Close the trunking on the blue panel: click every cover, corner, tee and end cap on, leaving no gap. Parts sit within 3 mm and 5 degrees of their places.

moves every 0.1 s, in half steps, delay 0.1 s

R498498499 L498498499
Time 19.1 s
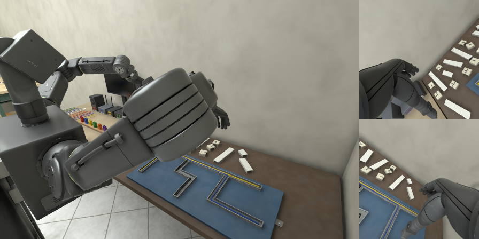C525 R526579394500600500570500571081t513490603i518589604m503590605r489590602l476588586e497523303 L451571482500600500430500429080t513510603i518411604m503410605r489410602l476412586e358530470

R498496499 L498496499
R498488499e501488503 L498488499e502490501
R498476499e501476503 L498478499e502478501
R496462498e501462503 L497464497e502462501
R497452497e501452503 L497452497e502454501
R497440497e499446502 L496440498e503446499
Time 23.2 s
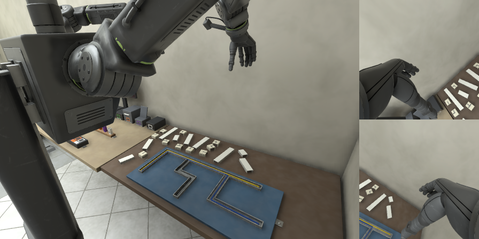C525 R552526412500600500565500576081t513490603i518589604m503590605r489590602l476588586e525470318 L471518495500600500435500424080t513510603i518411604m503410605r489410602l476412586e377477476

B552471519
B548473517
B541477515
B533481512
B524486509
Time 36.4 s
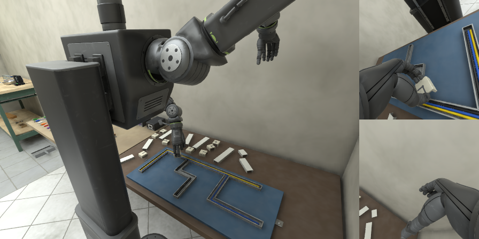C525 R579526434500600500559500581081t513490603i518589604m503590605r489590602l476588586e563470339 L491631435510599507506492599030t514483604i520439605m506440605r491464547l481464543e441542488

L487504417497578497500e567520463
L488506424502572496500e559530457
L491510438503560497500e538540460
L492514456505548498500e524542464
L495510476e512530477
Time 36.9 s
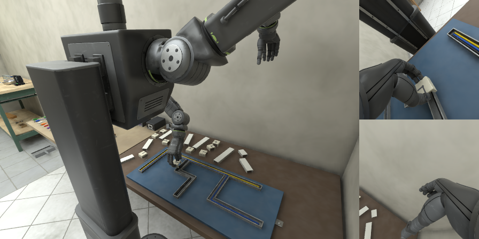C525 R579526433500600500559500581081t513490603i518589604m503590605r489590602l476588586e563470340 L489633419515599501554491584030t514483604i520439605m506440605r491464547l481464543e452549480

L496506490503514499500
hold
L498500499
Lt500478494
L498500499
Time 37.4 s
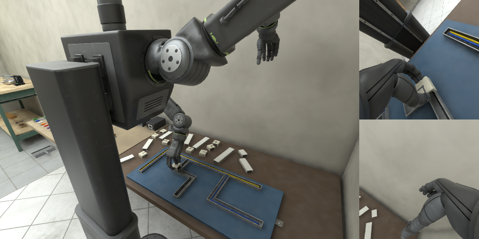C525 R579526434500600500559500581081t513490603i518589604m503590605r489590602l476588586e563470340 L489634418515599502559490580030t514483604i520439605m506440605r491464547l481464543e452551478

L501508498501502503500
L502518494502504505500e508520482
L502520494e504526480
L502514496503502503500e495526485
L504508500501500503500
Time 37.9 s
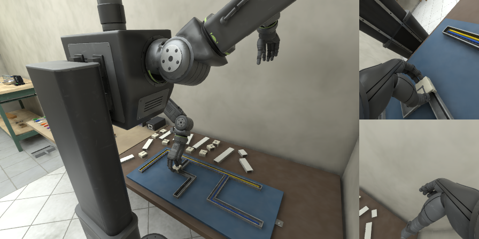C525 R579526433500600500559500581081t513490603i518589604m503590605r489590602l476588586e563470340 L490636417513599502560491579030t513483604i520440605m506440605r491464547l481464543e453553476

L508502501500500504500
L510502502498500514500
L510504502497500523500
L506508500497500523500
L500512500498500516500
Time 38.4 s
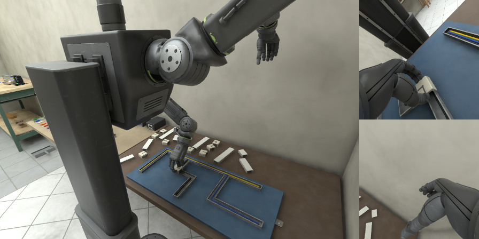C525 R579526433500600500559500581081t513490603i518589604m503590605r489590602l476588586e563470340 L491637418503600501561497579030t513483604i520439605m506440605r491464547l481464543e455556473

L496510500499500508500
hold
L496500498
hold
hold
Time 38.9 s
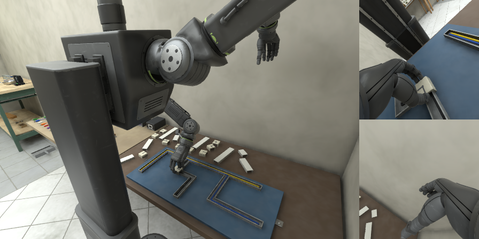C525 R579526434500600500559500581081t513490603i518589604m503590605r489590602l476588586e563470340 L491639418498600500561501579030t513483604i520440605m506440605r491464547l481464543e457558470

L498502499t501483497i499509498m499509498
Lt500494499i500503499m500503499
Lt500501500i500499500m500499500
Li500498500m500498500
L498498499t500501500i500498500m500498500
L498492499t500502500i500498500m500498500
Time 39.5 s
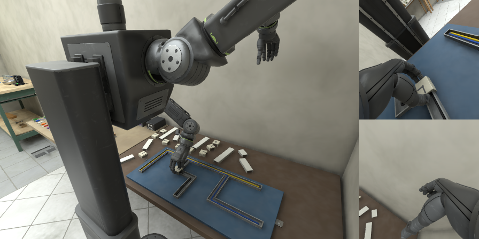C525 R579526433500600500559500581081t513490603i518589604m503590605r489590602l476588586e563470340 L491639418498600501561501579034t514485604i520438605m506438605r491464547l481464543e457558470

L498472499t500505500i500495500m500495500r500501501l500501501
L498454504t499507500i500494500m500493500r500500503l501502504
L512462522505500493500t499505500r500500504l500501503
L525482543510500487500i500497500r500501503l501501504
L524506540510500487500r501502504l500500502e505484509
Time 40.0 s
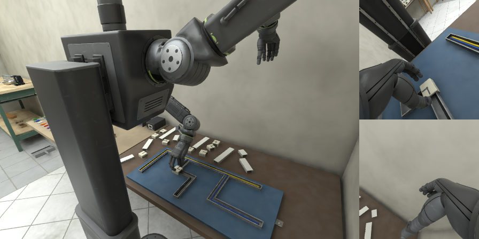C525 R579526433500600500559500581081t513490603i518589604m503590605r489590602l476588586e563470340 L492633420500600502561499579047t513491604i520431605m506431605r491464550l481466546e456554473

L513518525
L501526507r500501503l500500501
L498528499r500500502l501501503
L496528498
L498526499r500500501
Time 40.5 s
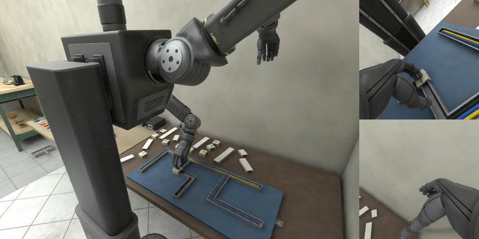C525 R579526433500600500559500581081t513490603i518589604m503590605r489590602l476588586e563470339 L495637424504600505561494579048t513492604i520431605m506431605r492466554l482466548e457554473

L499526502
L499524502i499497501m499497501
Li499496501
Li499496502m499496502
Li499495502m499495502
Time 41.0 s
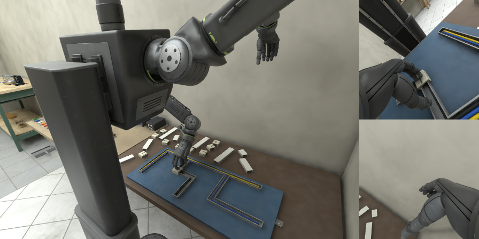C525 R579526433500600500559500581081t513490603i518589604m503590605r489590602l476588586e563470340 L495637424502600503561496579046t513492604i520433604m506433604r492466555l482467550e457555472

L499520502t500501500i499493502m499493502
L499502502t500504500i499489501m499489502
L494482504504496495500i499487501m499488502
L469474517504476495500i499487500m500488501
L438472535502452496500i500496499e413474568
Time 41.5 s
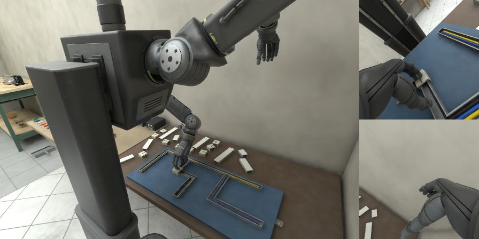C525 R579526434500600500559500581081t513490603i518589604m503590605r489590602l476588586e563470340 L495637424503600504561495579056t513494604i519425606m505426606r492466555l482467550e457555472

L411482552497434497500i501504499m501502499e372476579
L398492562494426498500i501506500m501506499e347478571
L395498565494422498500e334480555
L395498565494420500500m500503500e330476538
L398500564496420500500
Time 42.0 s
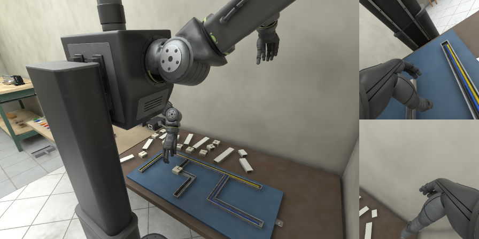C525 R579525434500600500559500581081t513490603i518589604m503590605r489590602l476588586e563470339 L476633436503600504515496599058t513496604i520426605m506425605r492466555l482467550e424549488

L397500565496422500500
L395500565496422500500
L395500565496422500500
L399504560497426501500
L410512556497432501500
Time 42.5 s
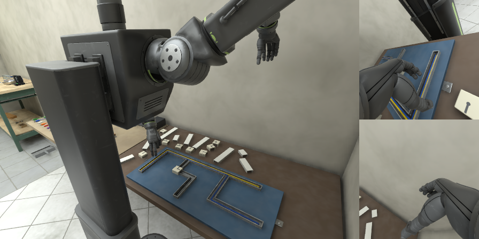C525 R579526434500600500559500581081t513490603i518589604m503590605r489590602l476588586e563470339 L457633448501600502463499593057t513496604i520426605m505426605r492466555l482467550e395543487

L430522542497444501500
L453530530499456502500
L477524514499472502500
L489514506
hold
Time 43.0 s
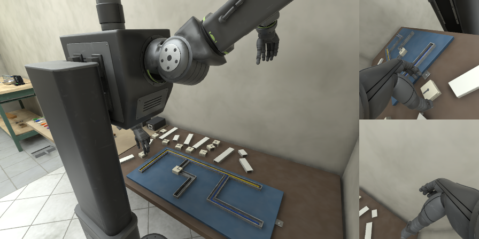C525 R579526434500600500559500581081t513490603i518589604m503590605r489590602l476588586e563470340 L443638457500600500429500571057t513496604i520426605m505426605r492466555l482467550e379539481

hold
hold
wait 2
L502500496
hold
L502500496
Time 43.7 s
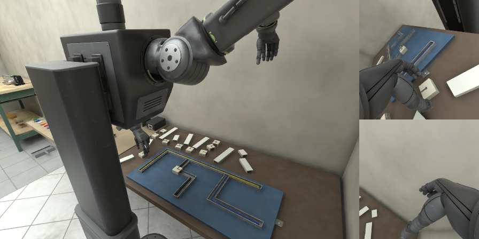C525 R579526434500600500559500581081t513490603i518589604m503590605r489590602l476588586e563470340 L443638457500600500429500570057t513496604i520426605m505426605r492466555l482467550e379540481

hold
L501498498
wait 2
L498512499t500494500i500505500m500505500e511506505
L498524499
L498530499500502500500m500505500
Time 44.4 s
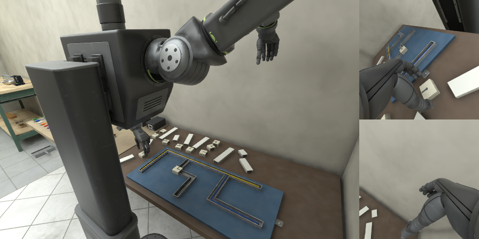C525 R579526434500600500559500581081t513490603i518589604m503590605r489590602l476588586e563470340 L443639457500600500429500570053t513493604i520428605m505428605r492466555l482467550e380540481

L498524499t500495500i500505500m500505500
Lt500495500i500505500m500505500
Li500505500m500505500
Lt500496500i500505500m500505500
L499500497t500496500i500505500m500505500
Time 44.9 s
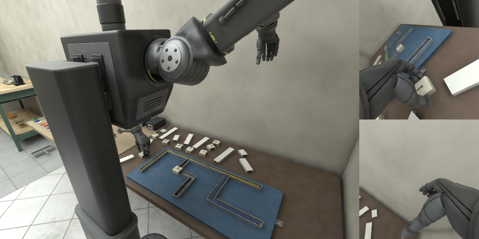C525 R579526434500600500559500581081t513490603i518589604m503590605r489590602l476588586e563470340 L443643457500600500429500571039t513487604i520435605m505435605r492466555l482467550e381542481

Lt500496500i500505500m500505500
Lt500501500i500505500m500505500
Lt500496499i500502499m500502499
Lt501487498i499505499m500505498r500500498l500500498
Lt502477495i499508498m500507497
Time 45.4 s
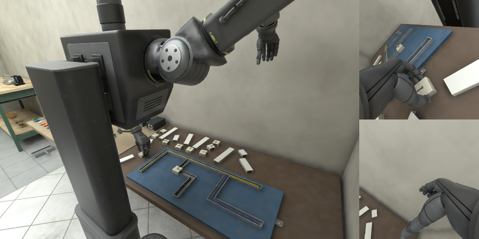C525 R579526434500600500559500581081t513490603i518589604m503590605r489590602l476588586e563470340 L443643457500600500429500571033t513485604i520440605m505440605r492466555l482467550e381542481

Lt502476494i499510498m500509497r500500497
Li499512497m499511496l501500498
L498494499m499512496r500500498
L498486499r500500498l501500498
L498474499r500500498l500500498
L501462498
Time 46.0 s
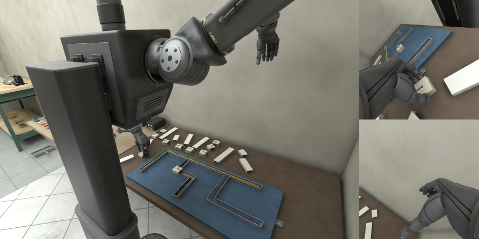C525 R579526434500600500559500581081t513490603i518589604m503590605r489590602l476588586e563470340 L443642457500600500429500571031t513483604i520440605m505440605r492467552l483467547e381542481

L509452484500498500500r500500498l500500498
L522450462
L542458431500496500500
L559474401500494500500t501477494m500511497r500499498l500499499
L572488380
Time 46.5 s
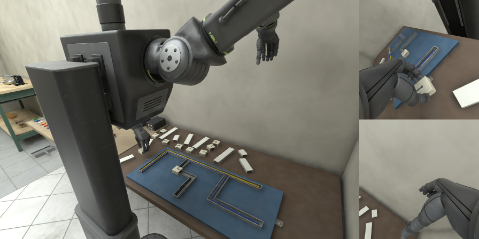C525 R579525434500600500559500581081t513490603i518589604m503590605r489590602l476588586e563470340 L447633450499600500428499570030t513483604i520440605m505440605r492467549l482467545e381540482

L580496371499492497500
L581498369499492497500
L581498369500490496500r499499499l500499499
L578498370500490494500
L578498370502492490500
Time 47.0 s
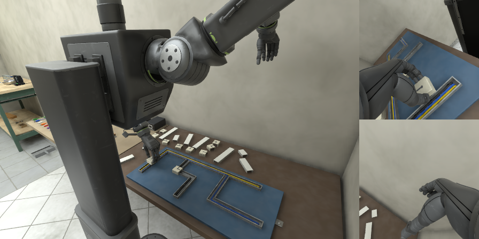C525 R579526434500600500559500581081t513490603i518589604m503590605r489590602l476588586e563470340 L462632426500600500425500567030t512483604i520440605m505440605r492466548l482466544e389556478

L578498370503492488500
L578500370502492486500
L575500373502492486500
L570500380502494486500
L561504395502494486500e551556409
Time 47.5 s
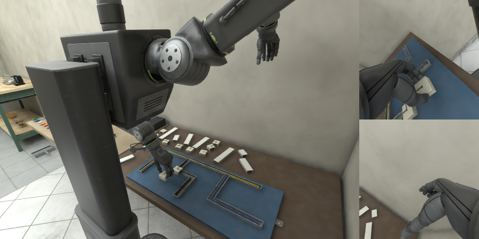C525 R579526434500600500559500581081t513490603i518589604m503590605r489590602l476588586e563470340 L481632396508600501421506561030t512483604i520440605m505440605r491465547l482465543e404581455

L547512418
L529516445501498492500
L514512471t503477493r500499500
hold
hold
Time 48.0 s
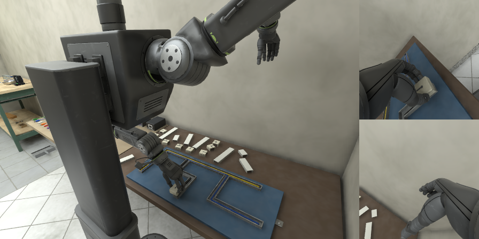C525 R579526433500600500559500581081t513490603i518589604m503590605r489590602l476588586e563470340 L490634382514599503420510559030t512483604i520440605m505440605r491465547l482465543e410587444

hold
hold
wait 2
L495500502
hold
L495500502
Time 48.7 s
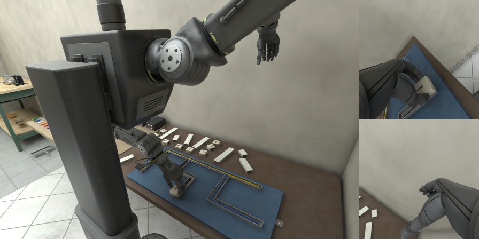C525 R579526433500600500559500581081t513490603i518589604m503590605r489590602l476588586e563470340 L490634382515599502420510560030t513483604i520440605m505439605r491464547l482465543e410587445

hold
hold
hold
L496508498
L496514498498500499500
L496518498
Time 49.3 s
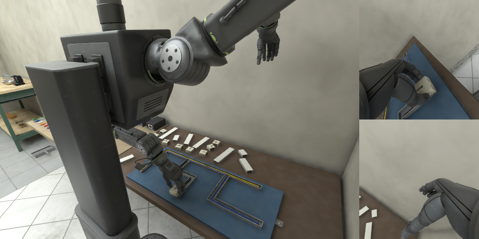C525 R579526433500600500559500581081t513490603i518589604m503590605r489590602l476588586e563470340 L490634383515599502420510560030t513483604i520440605m505439605r491464547l482465543e409587445

L498514499
L504508500
L510504502500500504500
L512502503498500514500
L510502502496500524500
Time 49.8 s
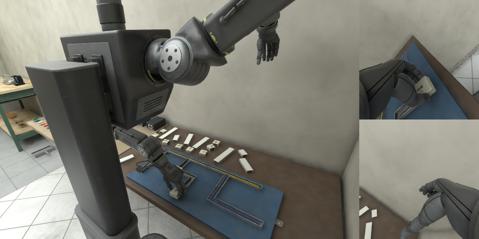C525 R579526433500600500559500581081t513490603i518589604m503590605r489590602l476588586e563470340 L490637382514599502420511559030t513483604i520440605m505440605r491464547l482465543e410587444

L504502500497500523500
L500504500498500516500
L496504498
hold
hold
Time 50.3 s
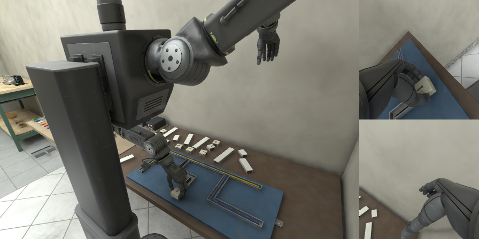C525 R579526433500600500559500581081t513490603i518589604m503590605r489590602l476588586e563470340 L491638383501600500420501559030t513483604i520440605m505440605r491464547l482465543e416587445

hold
hold
L498506499t502473492i498514497m499513495
L498514499t503467487i498517495m499517493
L498520499t503466487i498518495
L497522501t504464486i498520494m499518493
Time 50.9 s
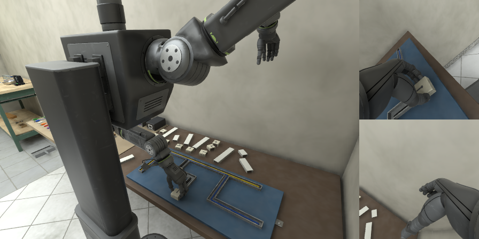C525 R579526433500600500559500581081t513490603i518589604m503590605r489590602l476588586e563470340 L491640382501600500420501559030t513483604i520440605m505440605r491464547l482465543e416587445

L497522501
L497526501
hold
hold
hold
L497516503t502471491i499514496m501513496
